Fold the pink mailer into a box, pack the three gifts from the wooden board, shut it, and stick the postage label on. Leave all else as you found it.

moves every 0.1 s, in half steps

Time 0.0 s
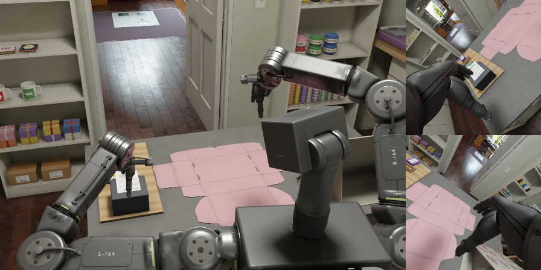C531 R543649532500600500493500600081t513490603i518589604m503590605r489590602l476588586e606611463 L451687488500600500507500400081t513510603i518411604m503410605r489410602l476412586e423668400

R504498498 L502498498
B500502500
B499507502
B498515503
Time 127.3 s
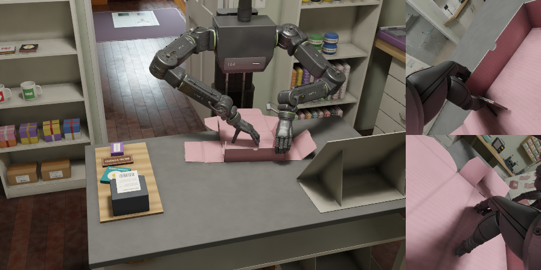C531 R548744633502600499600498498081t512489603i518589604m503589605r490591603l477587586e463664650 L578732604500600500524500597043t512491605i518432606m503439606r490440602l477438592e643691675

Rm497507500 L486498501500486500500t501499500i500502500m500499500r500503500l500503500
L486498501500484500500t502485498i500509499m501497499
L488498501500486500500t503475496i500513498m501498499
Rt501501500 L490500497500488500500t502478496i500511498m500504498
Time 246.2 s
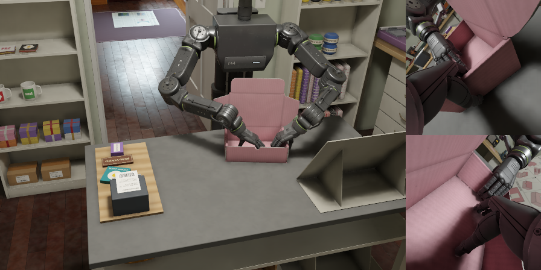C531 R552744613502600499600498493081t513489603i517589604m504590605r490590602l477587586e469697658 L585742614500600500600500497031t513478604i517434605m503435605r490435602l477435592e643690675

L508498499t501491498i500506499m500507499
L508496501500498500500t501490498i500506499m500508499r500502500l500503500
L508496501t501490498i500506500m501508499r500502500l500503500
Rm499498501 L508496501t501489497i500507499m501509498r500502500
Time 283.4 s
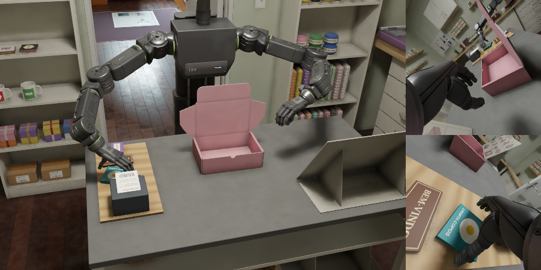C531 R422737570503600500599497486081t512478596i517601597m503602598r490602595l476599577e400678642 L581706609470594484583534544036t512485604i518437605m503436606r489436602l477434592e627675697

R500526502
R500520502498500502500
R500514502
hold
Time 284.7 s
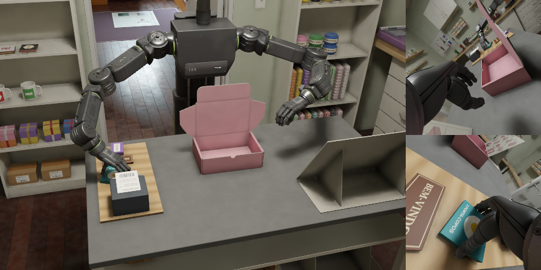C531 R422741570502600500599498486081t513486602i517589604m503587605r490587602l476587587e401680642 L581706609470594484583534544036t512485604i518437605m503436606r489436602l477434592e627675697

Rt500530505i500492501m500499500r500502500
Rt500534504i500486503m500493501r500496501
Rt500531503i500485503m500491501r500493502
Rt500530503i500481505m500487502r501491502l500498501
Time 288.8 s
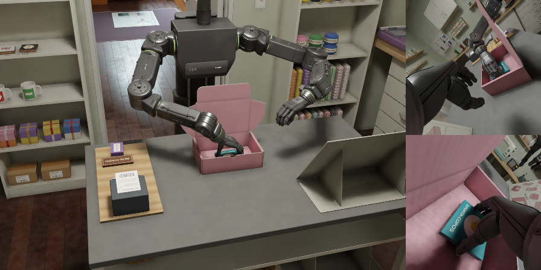C531 R528741601502600501595498531081t512491604i518590604m504589606r490589602l476584588e441685624 L581706609470594484583534544036t512485604i518437605m503436606r489436602l477434592e627674697

hold
hold
R498500500
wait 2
Rt500522504i499488503m500493501r500495501
Rt500507502i500496501m500498500r500498500
Rt500499500i500501500m500501500r500501500l500501500
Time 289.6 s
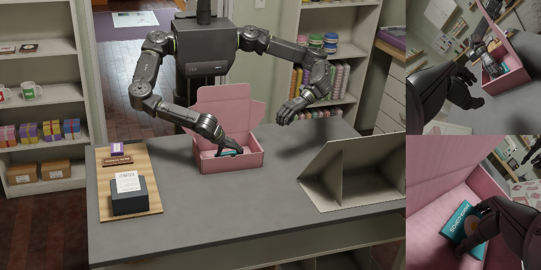C531 R528742601502600501595498531081t513489603i517590604m504589605r490589602l476584588e441686625 L581706609470594484583534544036t512485604i518437605m503436606r489436602l477434592e627674697

Ri500502499m500502499r500502500l500502499
Rt500499499i500502499m500502499r500502499l500502498
Rt499498499i500502499m500503499r500503499l500503498
Rt499494497i500505497m500506497r500507496l499508495
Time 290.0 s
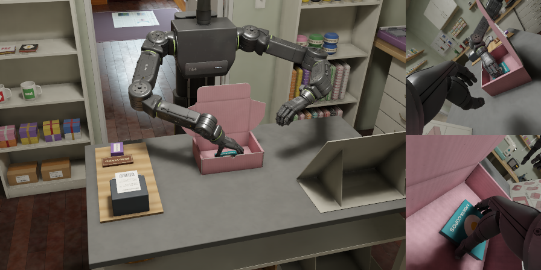C531 R528742601502600501595498531081t512487602i517593602m504593604r489592601l477586587e441686625 L581706609470594484583534544036t512485604i518437605m503436606r489436602l477434592e627674697

Rt500494497m500505497l500507495
Ri500503498l500506496
Rt501499499l500503497
Rm500501499l500503498
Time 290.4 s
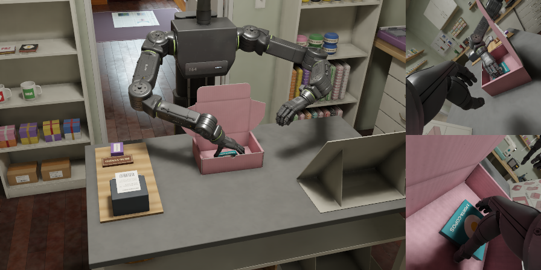C531 R528742601502600501595498531081t513482600i518597600m504597602r489598598l476593582e441686625 L581706609470594484583534544036t512485604i518437605m503436606r489436602l477434592e627674697

hold
Rl500502498
Rl500501499
R498492502
R496454502l499502498
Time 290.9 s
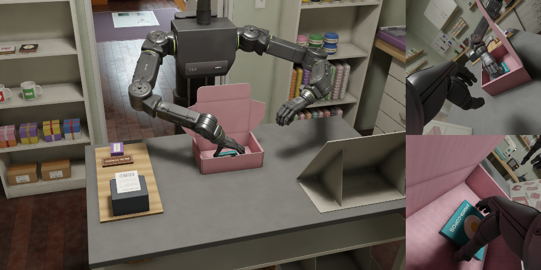C531 R528742601502600501595498531081t513482599i518597600m504597601r489598598l477593582e441686625 L581706609470594484583534544036t512485604i518437605m503436606r489436602l477434592e627674697

R496412502
R488382499
R478376496l500502499e473440488
R451392486e457446495
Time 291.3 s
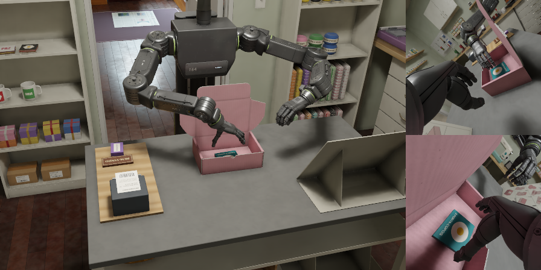C531 R526723600502600500595498531081t513482599i518597600m504597601r489598598l477594581e438678623 L581706609470594484583534544036t512485604i518437605m503436606r489436602l477434592e627675697

R422416474e442458505
R395448464502502500500e431476514
R380474462502504500500e424488522
R374490460e424496528
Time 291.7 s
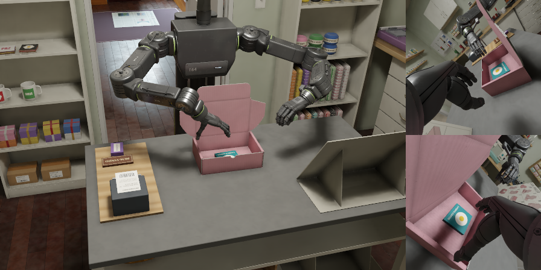C531 R509714594502600500596498529081t513482599i518597600m504597601r489598598l477595581e426673625 L581706609470594484583534544036t512485604i518437605m503436606r489436602l477434592e627675697

R371496464500504500500e426494530
R370498477500504500500
R367498491
R368498509500504502500
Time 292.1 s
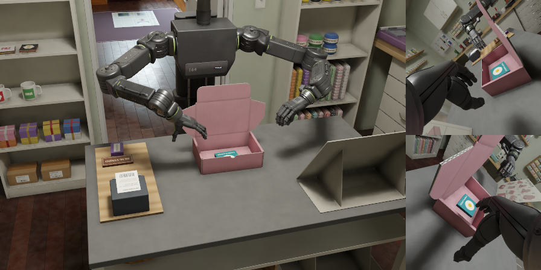C531 R486713591503600500596497527081t513482599i518597600m504597601r489598598l477595581e412672632 L581706609470594484583534544036t512485604i518437605m503436606r489436602l477434592e627675697

R369498523500504502500
R373500536502504502500
R373500542502504500500
R373500546502504500500
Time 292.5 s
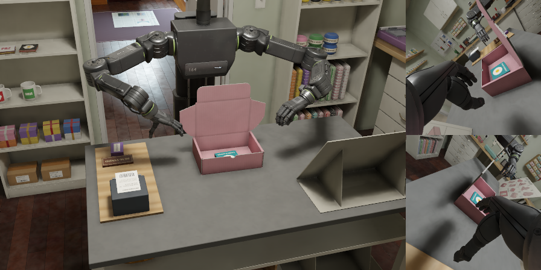C531 R464713596503600500597497525081t513482599i518597600m504597601r489598598l477595581e397670644 L581706609470594484583534544036t512485604i518437605m503436606r489436602l477434592e627675697

R373500546
R376502548502504502500
R375500546502504502500
R376500548502504502500
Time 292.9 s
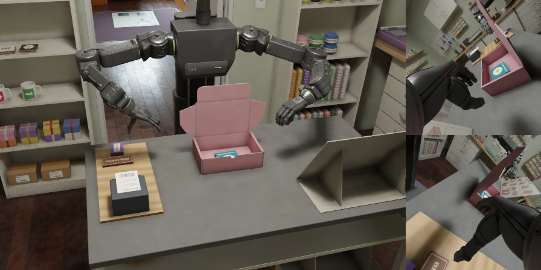C531 R443713604503600500597497522081t513482599i518597600m504597601r489598598l477595581e385666659 L581706609470594484583534544036t512485604i518437605m503436606r489436602l477434592e626675697

R373502546500504500500
R375506546500504500500
R381518546500504502500
R407550536502504502500
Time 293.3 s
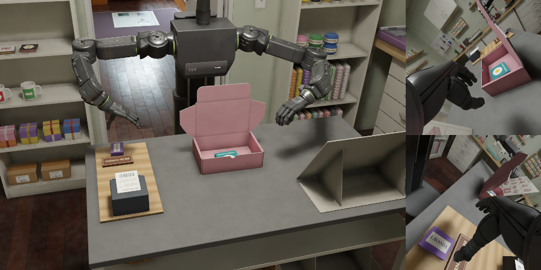C531 R422715612503600500598497520081t513482599i518597600m504597601r489598598l477595581e379659673 L581706609470594484583534544036t512485604i518437605m503436606r489436602l477434592e626675697

R438576525502504502500
R467566513
R487536507
hold
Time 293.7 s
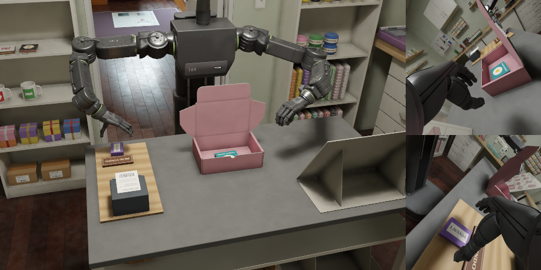C531 R416725614503600501598497518081t513482599i518597600m504597601r489598598l477595581e378659675 L581706609470594484583534544036t512485604i518437605m503436606r489436602l477434592e626675697

hold
hold
R500514502t500503502i500496502m500497502r500497502l500498502
R500530500t500508504i500491505m500492504r500492504l500493505
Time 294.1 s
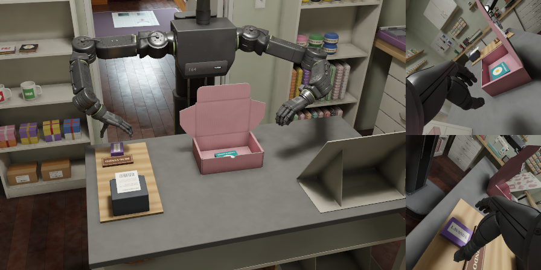C531 R416727615502600501598498518081t513483600i517595601m504596602r490596599l477594581e378659675 L581706609470594484583534544036t512485604i518437605m503436606r489436602l477434592e626675697

R500542500t500511505i500488505m500488504r500488504l500491506
R498544502t500512503i500488503m500488502r500488502
R498544504498502500500t500503501i500498501m500500501r500495501l500496503
R498542504t500511502i500495501m500499501r500496500l500496502
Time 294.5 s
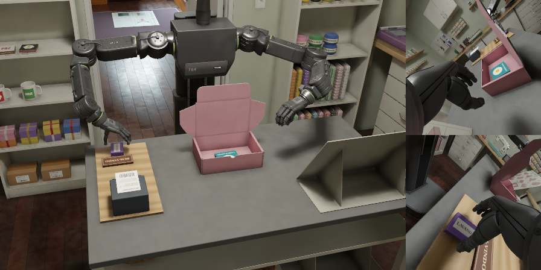C531 R416734615502600500598498518080t513494604i517585605m504587605r490585602l477586587e379661673 L581706609470594484583534544036t512485604i518437605m503436606r489436602l477434592e626675697

R498534502t500498500i500498500m500497500l499500500
R500524502t499500500i500497500m500495500l500498501
R500518502t500499499m500496499
R500514502i500504498m500498500
